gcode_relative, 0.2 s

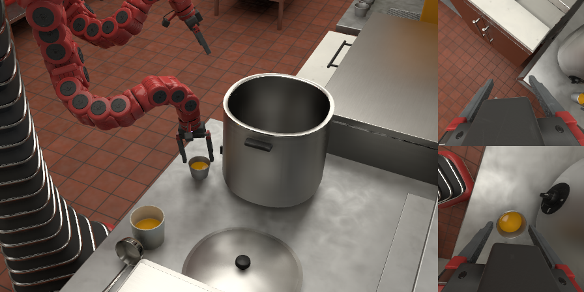R 498 -342 68, 14 -6 -99, 90 -41 15, 80. L 642 42 263, 41 -10 -90, -2 -99 10, 80. Camera 112 -1667 1227, 26 74 -63, 95 -32 1

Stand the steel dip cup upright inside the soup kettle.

T1 G91 G1 X2.3 Y-0.7 Z-16.7
T2 G91 G1 X0.0 Y0.1 Z0.0
